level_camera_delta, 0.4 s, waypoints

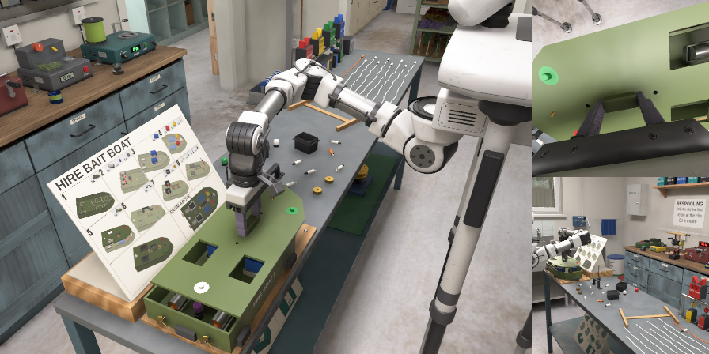R -51 653 806, 1 100 1, -44 2 -90, 56. Base. Camera 790, -1 55 84, 100 2 0

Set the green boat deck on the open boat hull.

R477516496500500501490 B500500500
